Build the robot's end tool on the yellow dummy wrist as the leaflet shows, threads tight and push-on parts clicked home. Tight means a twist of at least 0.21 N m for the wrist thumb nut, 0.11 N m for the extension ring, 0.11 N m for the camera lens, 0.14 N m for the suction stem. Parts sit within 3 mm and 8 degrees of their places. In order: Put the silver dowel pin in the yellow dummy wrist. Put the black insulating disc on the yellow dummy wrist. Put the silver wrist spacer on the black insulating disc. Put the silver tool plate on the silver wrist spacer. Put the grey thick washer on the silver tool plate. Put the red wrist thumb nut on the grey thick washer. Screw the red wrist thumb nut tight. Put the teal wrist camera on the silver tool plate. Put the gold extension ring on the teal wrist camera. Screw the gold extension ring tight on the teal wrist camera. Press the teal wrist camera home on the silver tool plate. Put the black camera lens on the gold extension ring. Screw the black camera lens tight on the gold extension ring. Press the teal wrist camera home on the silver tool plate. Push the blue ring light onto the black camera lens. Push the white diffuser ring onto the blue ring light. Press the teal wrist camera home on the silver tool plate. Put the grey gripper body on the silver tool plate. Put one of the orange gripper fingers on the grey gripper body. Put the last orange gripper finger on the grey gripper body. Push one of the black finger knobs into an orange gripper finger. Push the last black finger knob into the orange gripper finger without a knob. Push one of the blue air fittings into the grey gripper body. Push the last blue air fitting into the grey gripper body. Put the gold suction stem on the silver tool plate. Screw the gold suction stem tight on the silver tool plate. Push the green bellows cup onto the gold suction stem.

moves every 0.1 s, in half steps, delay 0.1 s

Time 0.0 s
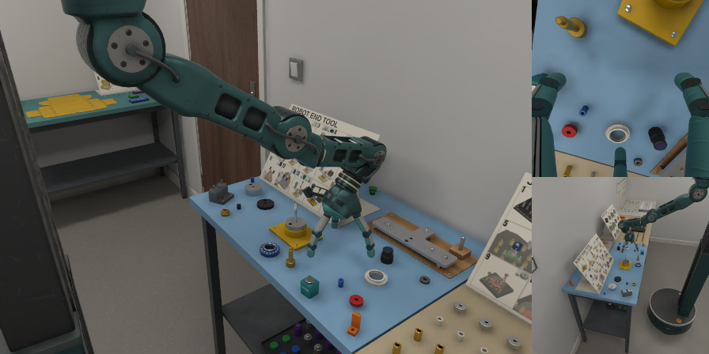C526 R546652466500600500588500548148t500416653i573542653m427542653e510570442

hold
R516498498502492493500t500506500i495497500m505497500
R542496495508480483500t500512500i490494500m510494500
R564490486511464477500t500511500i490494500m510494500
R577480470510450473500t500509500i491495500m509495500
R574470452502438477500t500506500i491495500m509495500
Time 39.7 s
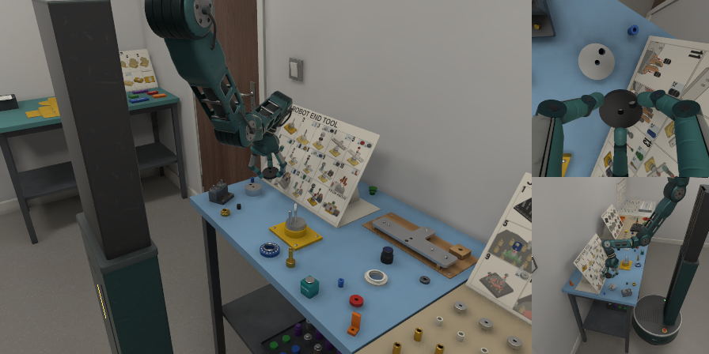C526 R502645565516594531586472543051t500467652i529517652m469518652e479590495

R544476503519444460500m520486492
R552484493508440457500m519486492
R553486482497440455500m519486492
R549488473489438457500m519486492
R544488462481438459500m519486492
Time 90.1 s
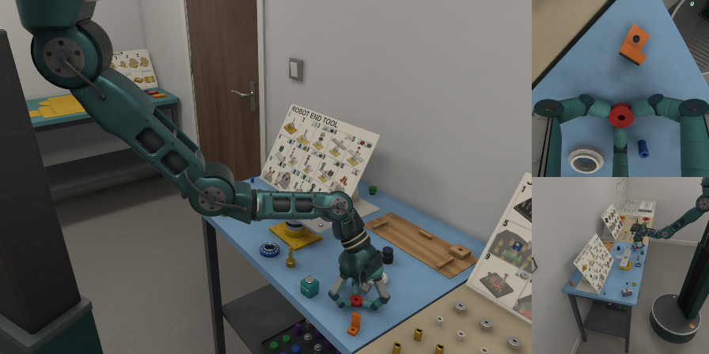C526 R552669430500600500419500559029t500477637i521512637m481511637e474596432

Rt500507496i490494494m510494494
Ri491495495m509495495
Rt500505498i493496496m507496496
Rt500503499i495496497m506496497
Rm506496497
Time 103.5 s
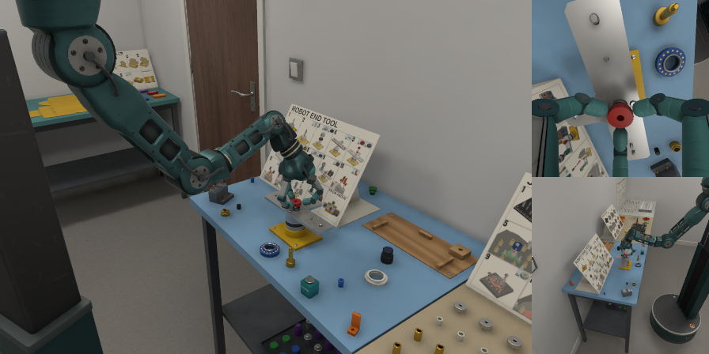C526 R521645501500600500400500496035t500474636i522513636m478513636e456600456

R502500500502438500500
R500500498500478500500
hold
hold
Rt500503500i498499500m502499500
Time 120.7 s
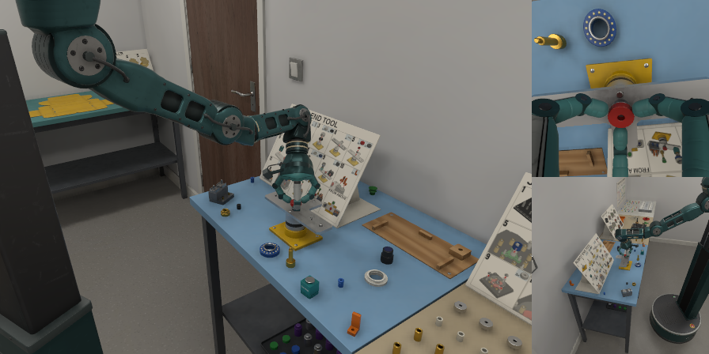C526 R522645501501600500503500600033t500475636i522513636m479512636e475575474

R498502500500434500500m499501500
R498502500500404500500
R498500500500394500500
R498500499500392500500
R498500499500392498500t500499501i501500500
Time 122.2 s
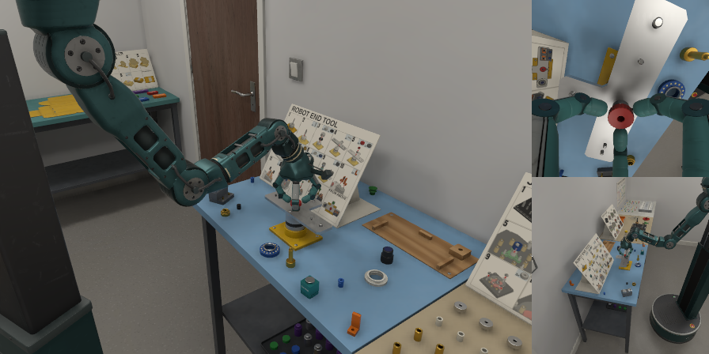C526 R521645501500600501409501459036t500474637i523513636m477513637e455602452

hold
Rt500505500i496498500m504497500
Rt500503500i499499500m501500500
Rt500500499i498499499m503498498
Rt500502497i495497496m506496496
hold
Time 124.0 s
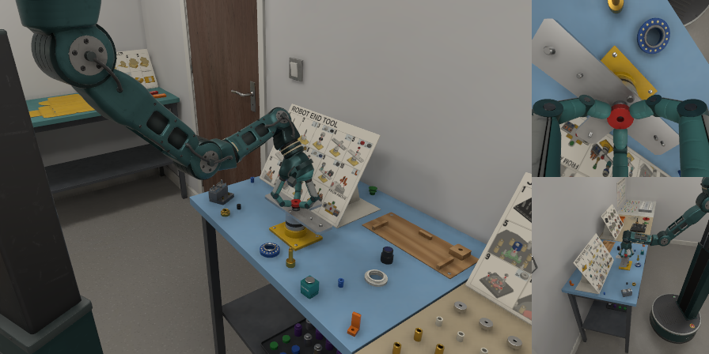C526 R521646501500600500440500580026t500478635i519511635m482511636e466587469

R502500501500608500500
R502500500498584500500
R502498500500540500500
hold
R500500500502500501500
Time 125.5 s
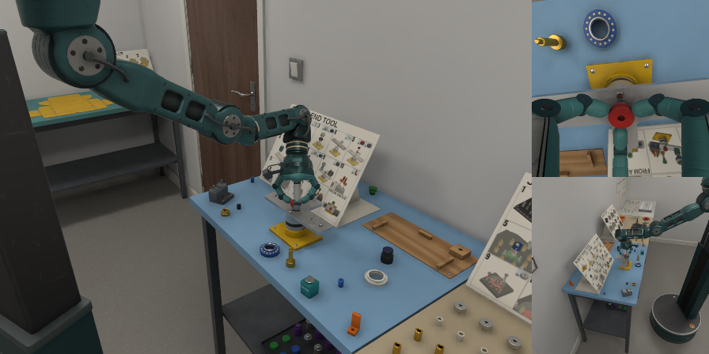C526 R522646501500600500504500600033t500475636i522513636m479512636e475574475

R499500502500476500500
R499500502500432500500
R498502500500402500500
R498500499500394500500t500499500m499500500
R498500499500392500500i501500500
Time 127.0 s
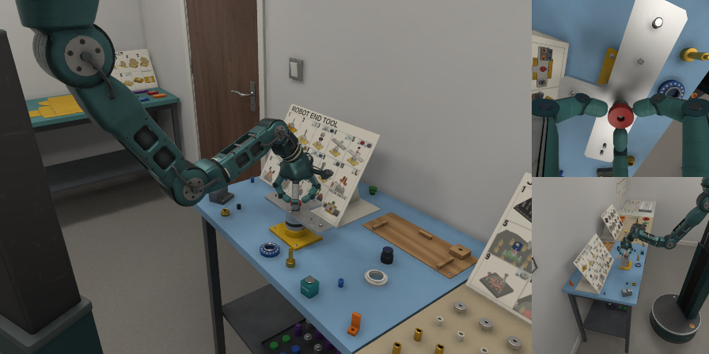C526 R521645501501600501409501459035t500474636i523513636m478513636e455602453

Rt500505501i496498500m504497500
hold
Rt500505500i496498500m504497500
Rt500499500i499500500m501500500
Rt500501498i497498498m503498498
Rt500503497i494497496m506496496
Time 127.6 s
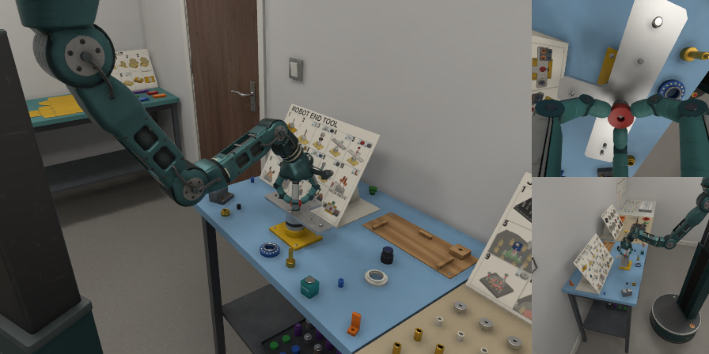C526 R521645501500600501409501459027t500478636i519511636m481511636e455602453

Rt500505497i492495495m508495495
hold
Ri493496496
hold
R500500500500524500500
R500500500500568502500
R500500500499598502500
R500500500498606500500
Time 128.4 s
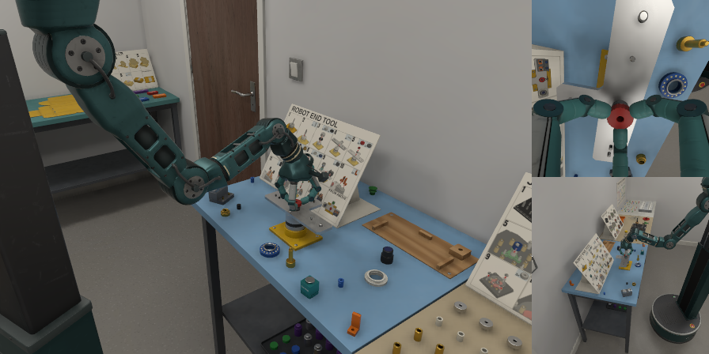C526 R521646501499600501400499491026t500478636i519511636m482511636e456600457

R500500502500608498500
R500500502500608498500
R500500502500608500500
R502500501500608502500
R502500501499608502500
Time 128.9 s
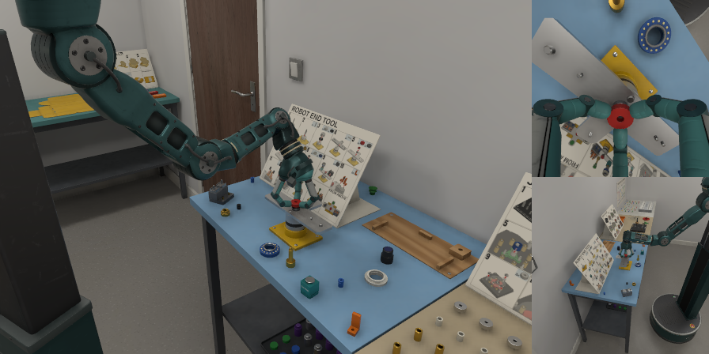C526 R521646501501600501439500579026t500478636i519511636m482511636e466587469

R503500503498608500500
R502500501500584500500
R502500501500542500500
hold
R500500502502500501500
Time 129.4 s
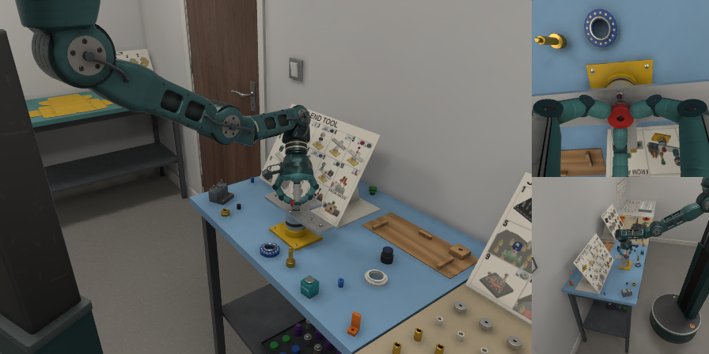C526 R521646501501600499504501600026t500478636i519511636m482510636e475573475

hold
Rt500503499i495496497m505496497
Ri495496497m505496497
Ri495496497m505496497
Rt500502499i496497498m504497498
Rt500501499i499499499m501499499
Rt500499500i501500500m499500500
Rt500499500
Rt500498500i501501500m498501500
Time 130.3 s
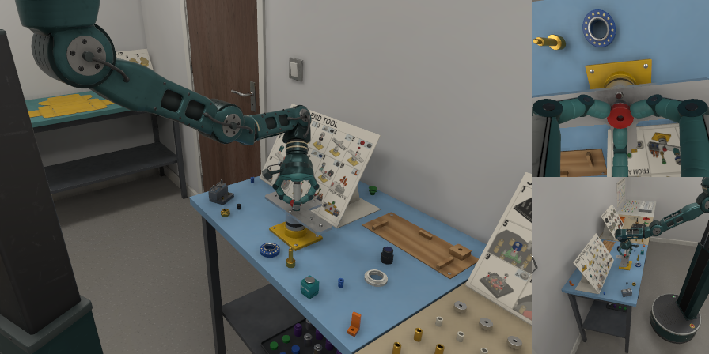C526 R521646501500600500503500600029t500477636i520512636m481511636e475574475

Rt500498500i502501500m498501500
Rt500498500i502501500m498501500
Rt500498500
R500500500500492500500t500499500m499501500
R500500500500456500500
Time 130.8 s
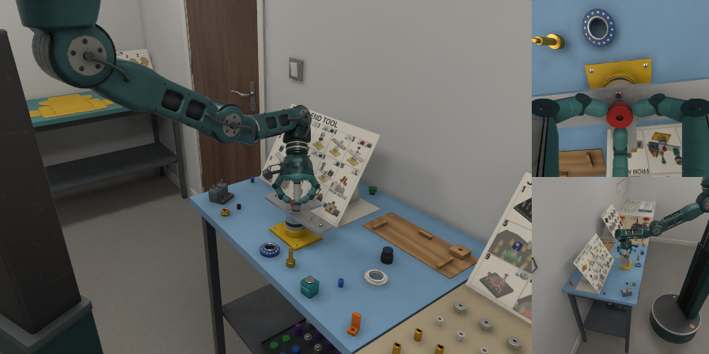C526 R522646502500600500501500600034t500474636i522513636m479512636e475574475

R500500500500416500500m499501500
R498500499500396500500
R496500499500392498500
R497500497500392498500
R499500496500392500500
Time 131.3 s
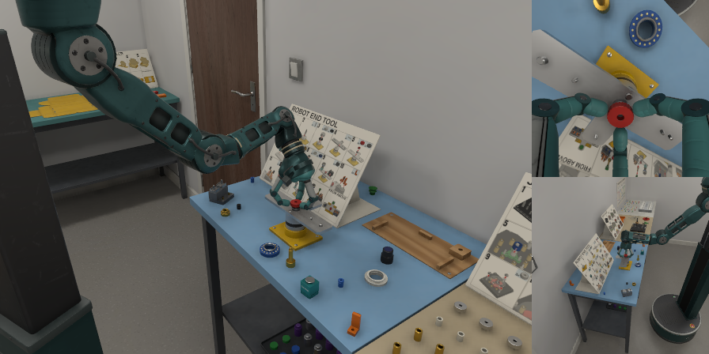C526 R521646502500600500422500562035t500474636i522513636m478513636e462592465

R500500498500392500500
R500502498500392500500
R500500498500392500500
R500500498502400500500i501500500
R500500500501438498500
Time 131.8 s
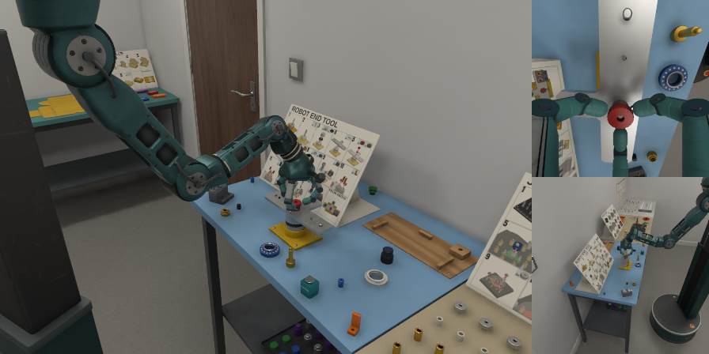C526 R521645501500600500405500468035t500474636i522513636m478513636e456601454

R500500500502478500500
hold
hold
Rt500503500i498499500m502499500
Rt500505500i496498500m504498500
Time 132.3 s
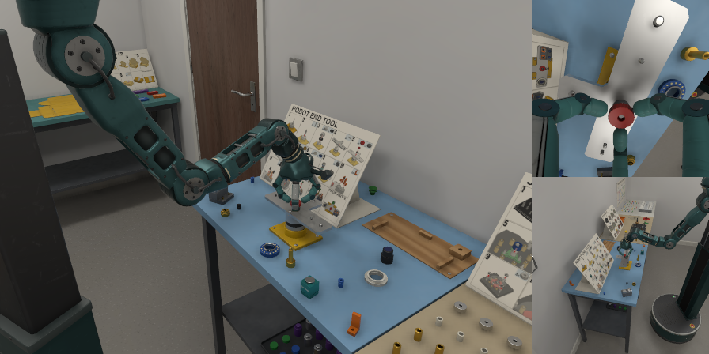C526 R521645501500600501409500459033t500475636i522513636m478512636e456602453

hold
Rt500503500i496498500m504498500
Rt500499500i499500500m501500500
Rt500501499i497498498m503498498
R500502500500508500500t500503498i494496496m506496496
R500502500498546500500t500505497i492495495m508496495
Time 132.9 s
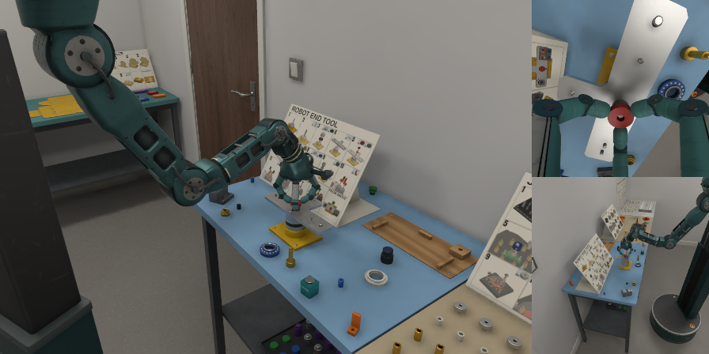C526 R521646501500600501408500461027t500478636i519511636m481511636e455602453

R500502500498584500500i493496496
R500500500500604500500
R500500500500608500500
R500500502500608500500
R500500502498608500500
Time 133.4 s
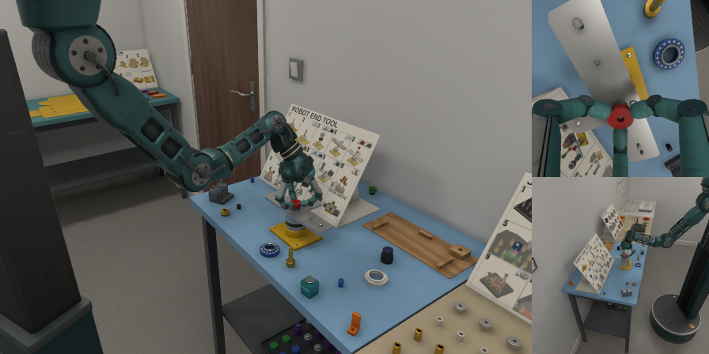C526 R521646501500600501413499549026t500478635i519511636m482511636e460595463

R502500501498608500500
R502500501500608500500
R502500501500608500500
R502500501500600500500
R502500501500562500500
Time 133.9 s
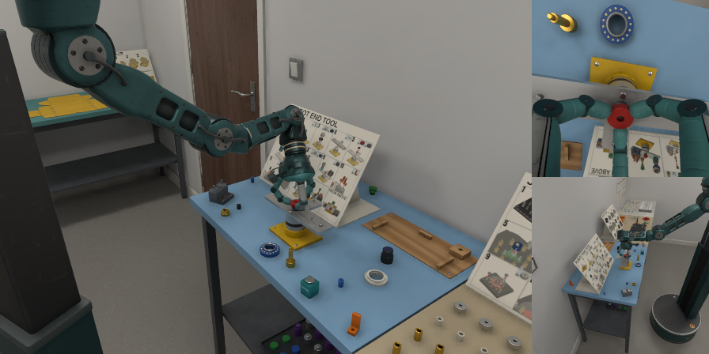C526 R521646501501600500493500600026t500478635i519511636m482511635e473577474

hold
R500500502500504502500
hold
hold
hold
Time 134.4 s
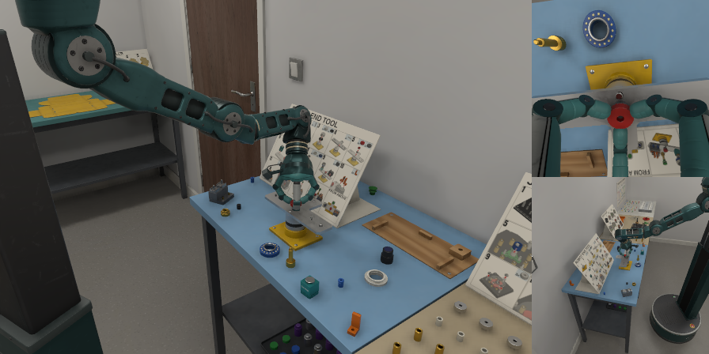C526 R521646501500600499504501600026t500478635i519511636m482511635e475573475

hold
Rt500502499i497498498m503498498
Rt500501500i499500500m501500500
Rt500499500i501500500m499500500
Rt500498500i501501500m499501500
Rt500498500i502501500m498501500
Rt500498500m498501500
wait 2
R500500500500476500500
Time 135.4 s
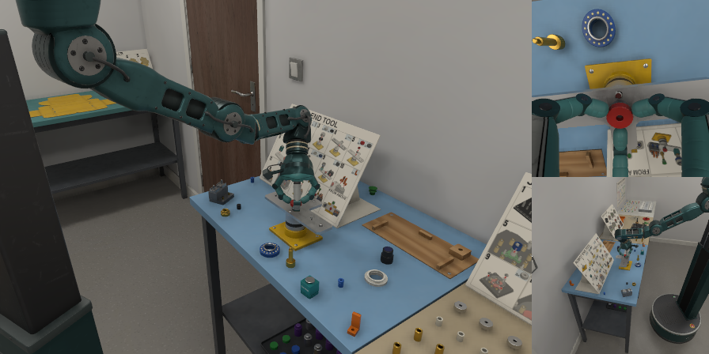C526 R522646502500600500504500600033t500475636i522512636m479512636e475573475

R500500500502432500500i501500500m499501500
R498500499502402500500
R498500499500394498500t500499500
R498500499500392498500
R500500498500392500500t500499501
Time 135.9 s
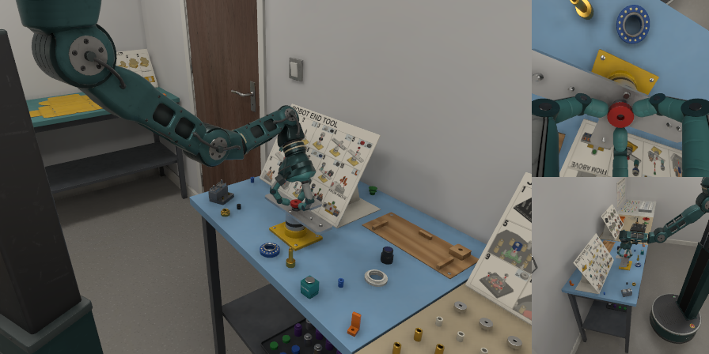C526 R521646502500600501429499570035t500474636i522513636m478513636e463591466

R500500498500392500500
R500502498500392498500
R500502498500392498500
R500500498500392500500
R500498498502418500500
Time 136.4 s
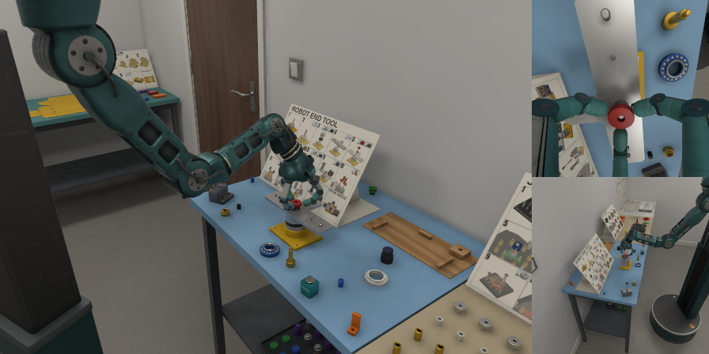C526 R521646501500600500403500476035t500473637i522513636m478513636e456601455

R501500498502460500500
hold
R500502500
hold
hold
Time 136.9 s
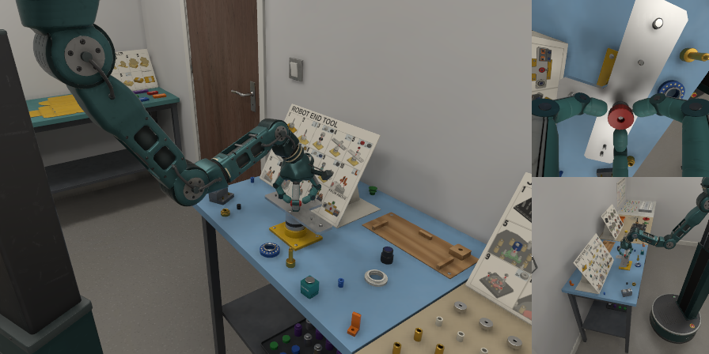C526 R522646501500600500409500459035t500473637i522513636m478513636e456602453

Rt500503500i498499500m502499500
Rt500505500i496498500m504498500
Rt500505500
Rt500504500i496498500m499500500
Rt500499499i499499499m501499499
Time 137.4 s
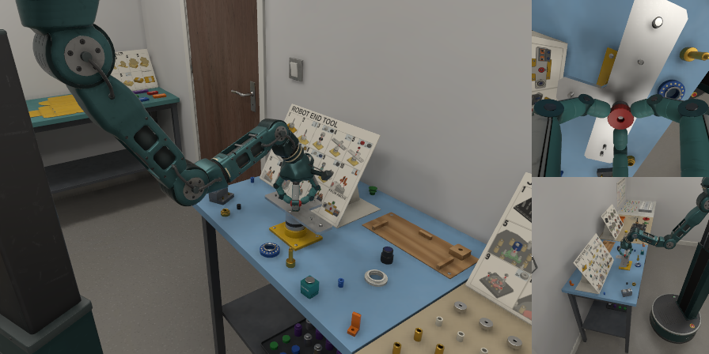C526 R521646501500600500409500459028t500477636i519511636m480512636e456602453

Rt500501498i496498497m504497497
Rt500503497i495497496m507496496
Rt500503498i495497497m506497497
R500498500500508500500t500503499
R500498500500544500500m505497498
R500500500500584500500
R500500502500604500500
R500500502500610500500t500504498i494497497m506496497
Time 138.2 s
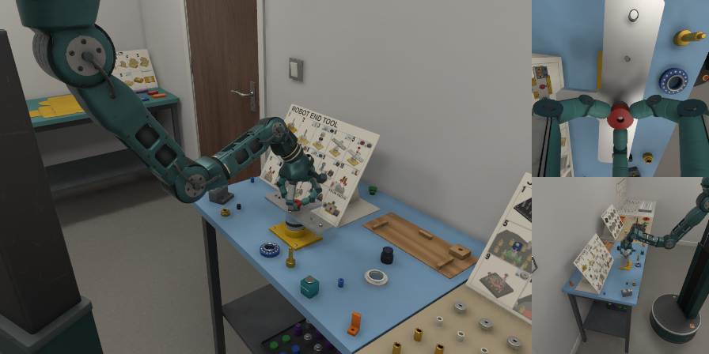C526 R521646501500600501401500511027t500478636i519511636m481511636e457599458

R500500502498608500500i493496496m507496496
R500500502498608500500
R503500503500608500500t500504498
R503500503500608500500
R503498503498606500500
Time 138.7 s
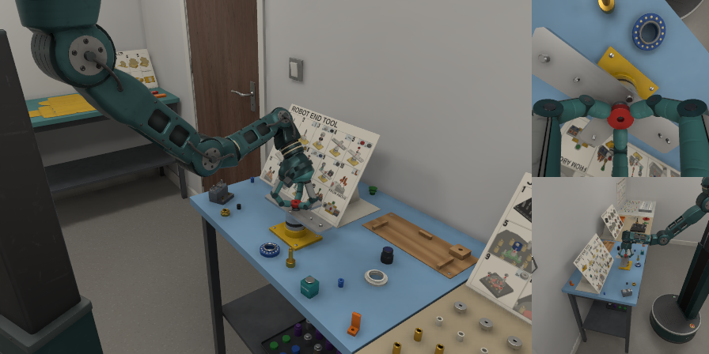C526 R521646501501600501457500590027t500478636i519511636m481511635e467586470

R503498503499598502500
R503498503500564502500
hold
R502498501
hold
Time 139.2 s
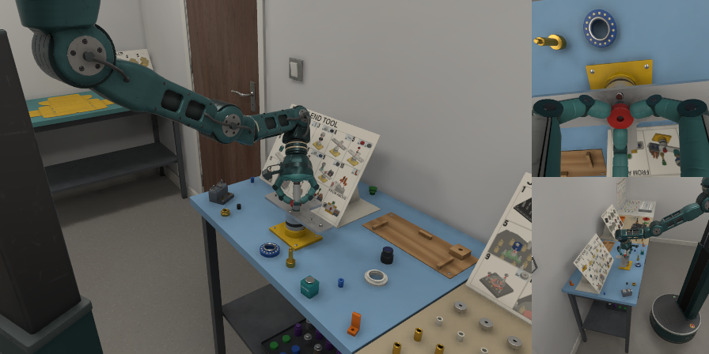C526 R521646501501600499503501600027t500478636i519511636m481511635e475574475

hold
Ri494496497m505497497
Rt500501499i498499499m502499499
Rt500499500i501500500m499500500
hold
Rt500498500i501501500m498501500
Rt500498500i502501500m498501500
R500500502500502500500t500498500
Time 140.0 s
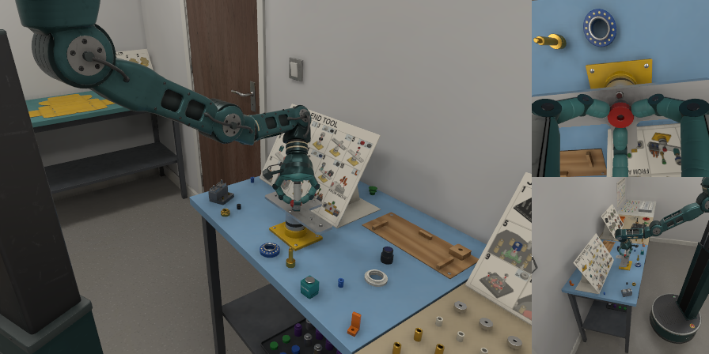C526 R522646501501600500503500600032t500475636i522513637m479512636e475574475

Ri501501499
R500502500500496500500
R500502500500460500500t500499500
R498500500500420502500m499501500
R496500499500400500500i500500501
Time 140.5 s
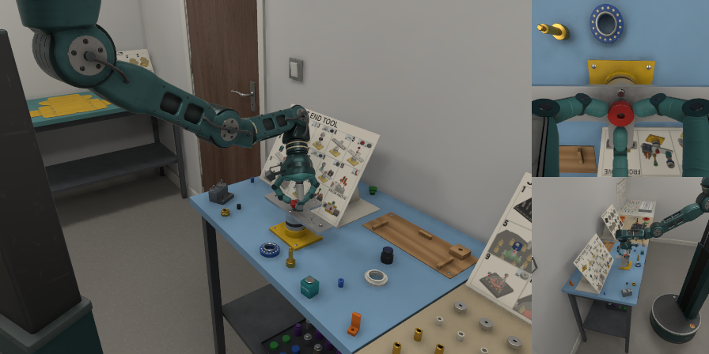C526 R522646502500600500474500597034t500474636i523513636m478513636e471581473

R496500499500394500500
R498500499500392500500
R500500498500392500500
R500502498500392498500
R500502498501392498500
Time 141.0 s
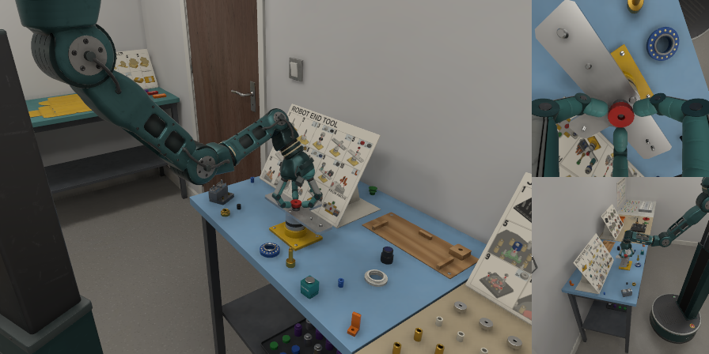C526 R522646502500600500405500530035t500474636i523513637m477513636e458597461

R499500496502392500500
R500500498500396500500
R500500500500430500500
R500500500502472500500
R500500500
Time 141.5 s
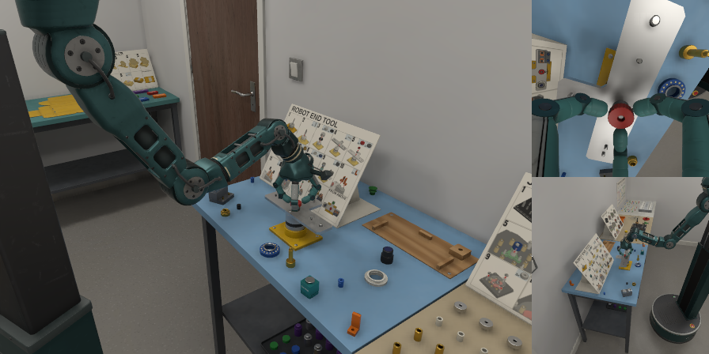C526 R521646501500600501409501459035t500474636i523513637m477513636e455602453

hold
Rt500502501i498499500m501499501
Rt500505501i495497500m504498501
Rt500505500m504498500
Rt500504500i499500500m505497500
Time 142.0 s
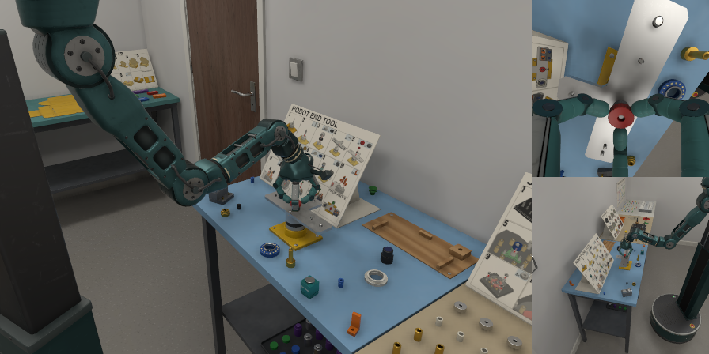C526 R521646501500600501409501460029t500478637i520512637m480512637e455602452

Rt500500499i498499499m502499499
Rt500502498i495497497m505497497
Rt500503497i493496496m506497496
hold
R500500500500502500500
R500500500498536500500
R500500500498578500500
R500500502500602500500
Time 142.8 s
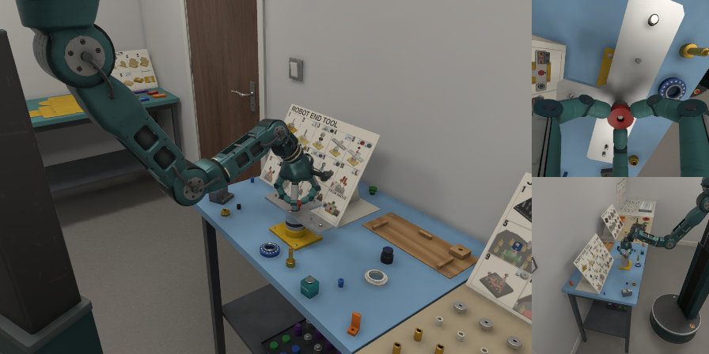C526 R521646501500600500401500487027t500478636i519511636m481511636e456600455

R500500502500608500500i494496496m506496496
R500500502500608500500t500504498i493496496m507496496
R502500501500608500500
R502500501498608500500i492495496m507496496
R503500503498608500500
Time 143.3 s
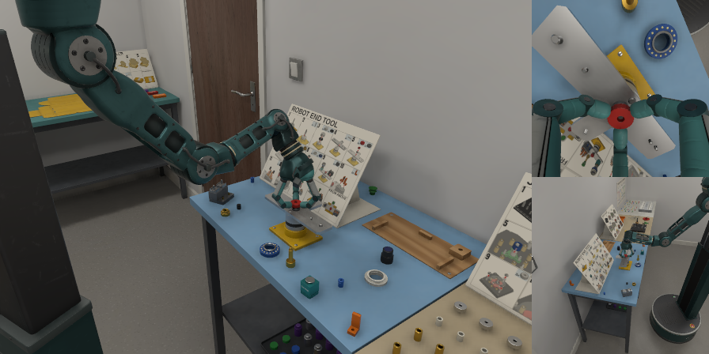C526 R521646501500600501429499570027t500478635i519511636m481511636e464590467

R503500503500604500500
R503500503500600500500
R502500501500574502500
R502498501500534502500
hold
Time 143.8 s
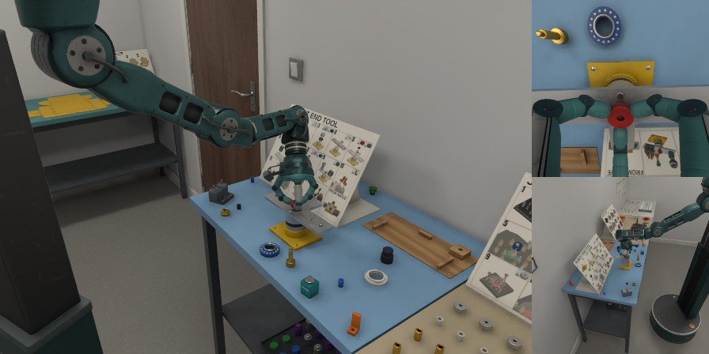C526 R522646501501600500503500600027t500478636i519511636m482511636e475574475

hold
Rt500503499i494496497m504497498
Rt500501499i498499499m501499499
Rt500499500i501500500m499500500
Rt500498500
Rt500498500i501501500m499501500
Rt500498500i502501500m498501500
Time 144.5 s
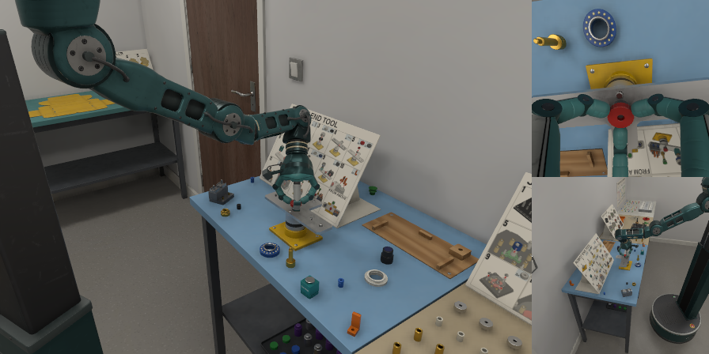C526 R522646501501600500504500600030t500476636i521512637m481511636e475574475

hold
hold
R500502500500490500500m498501500
R498502500500454500500
R498500500500416500500t500499500
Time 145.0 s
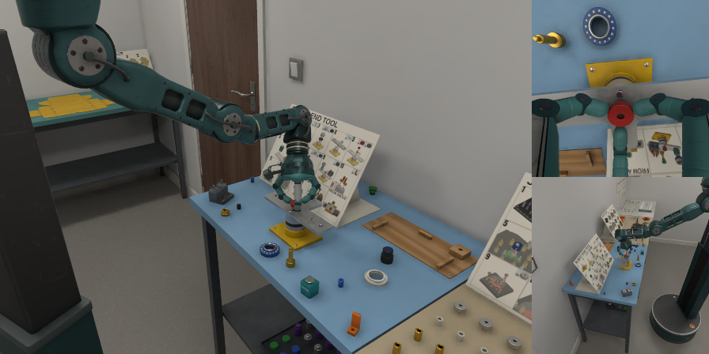C526 R522646502501600500497500600035t500474636i523513637m478513636e473577474

R496500499500398500500
R498500499500392500500
R498500499500392500500
R500500498500392500500
R500502498500392500500
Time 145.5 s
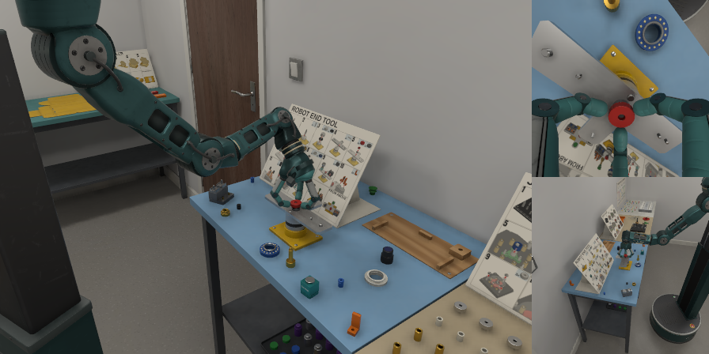C526 R522646502500600500416499554036t500474636i523513637m477513636e460595463

R500502498500392498500
R497500497501392498500
R500498498502400500500
R501500498502438500500
R502500500
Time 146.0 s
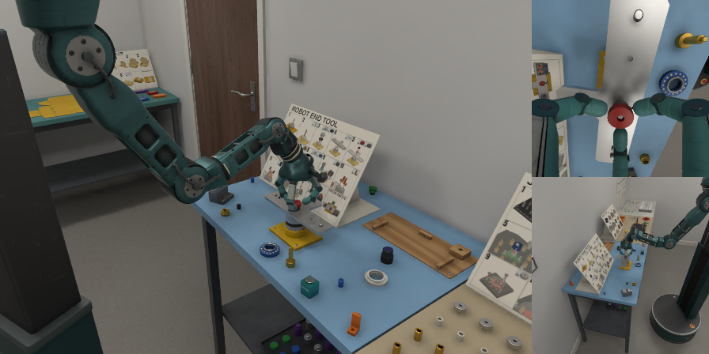C526 R522646501500600500407500463036t500474636i523513637m477513636e456602453

R500500500500498500500
hold
Rt500503500i497498499m502499500
Rt500505500i495497499m504498500
Rm504498500
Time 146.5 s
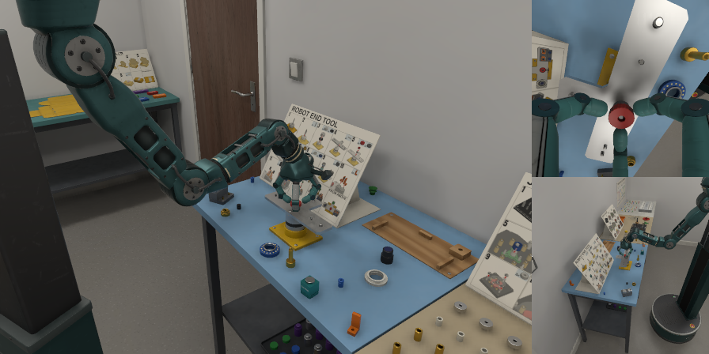C526 R522646501500600501409501460033t500475636i522512637m478513636e455602453

Rt500504500i499500500m504498500
Rt500499500i499499499m502499499
R500502500t500501498i495497497m505497497
R500502500500506500500t500503497i492496495m507496495
R500502500500544500500t500502499i494497497m505497497
R500502500500586502500t500502499
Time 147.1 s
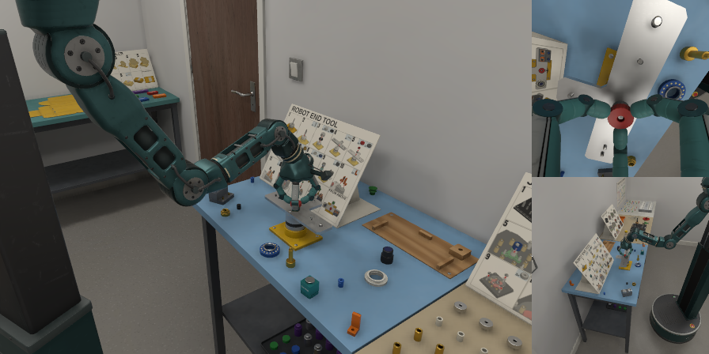C526 R521646501500600501406500465027t500478635i519511636m481511636e455601454

R500500502498604500500m505497497
R500500502498608500500t500503499i494497497m506497497
R502500501500608500500t500503498m507496496
R503500503500608500500t500504498i493496496
R503500503498608500500
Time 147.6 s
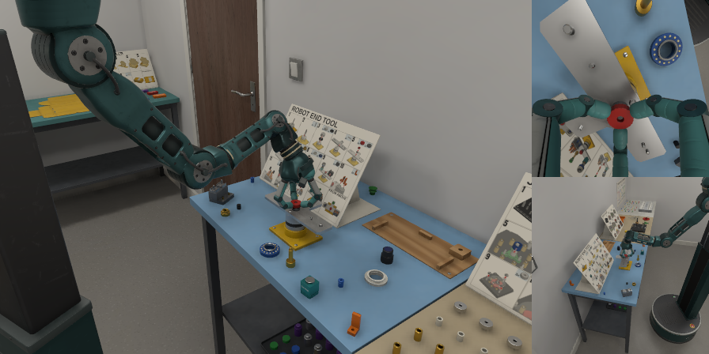C526 R521646501500600501418499558027t500478635i519511636m481511636e462592465

R503500503498608500500
R503500503500604500500
R505500503500598500500
R505500503500566502500
R503500503500526502500
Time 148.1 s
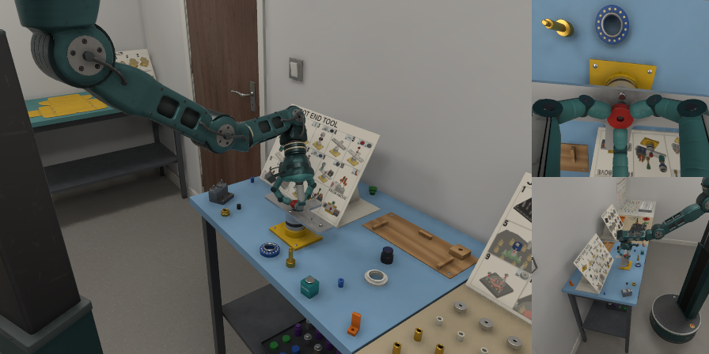C526 R521646501501600499498501600026t500478635i519511636m482511635e475574475

hold
hold
R500500500500500500500
hold
hold
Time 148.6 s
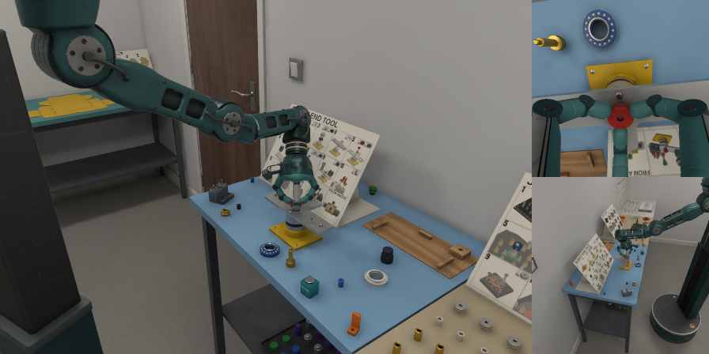C526 R521646501501600499504501600026t500478635i519511636m481511635e475574475

hold
Rm506496497
Rt500502499i497498498m503498498
Rt500499500i499500500m501500500
Ri501500500m499500500
Rt500498500i501501500m499501500
Rt500498500i502501500m498501500
Rt500498500
hold
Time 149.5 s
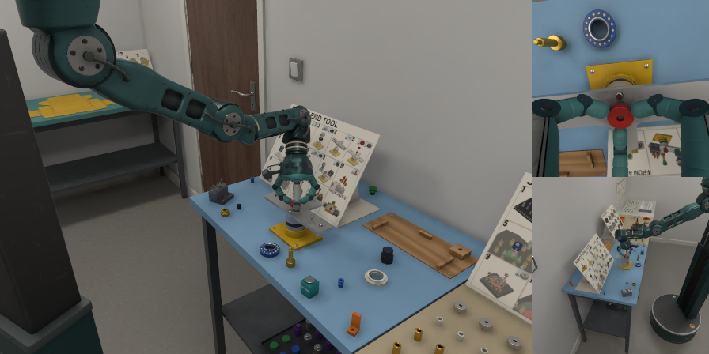C526 R521646501501600499504501600032t500475635i521512636m479512636e475573475

Rm499501500
R500500502502480501500t500499501i501501500
R502500501502448501500m499501500
R500500500500428500500
R498500500500412498500
R498500500500400500500
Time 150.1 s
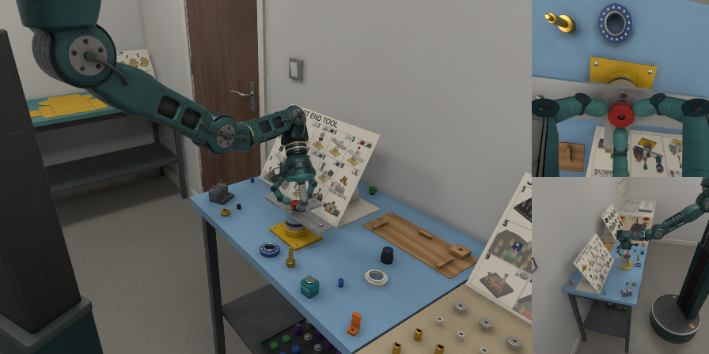C526 R522646502500600500456500590035t500474636i523513636m478513636e467585471

R497500497500394500500
R499500496500394500500
R500502498500392500500
R500500498502392500500
R498500499502394500500
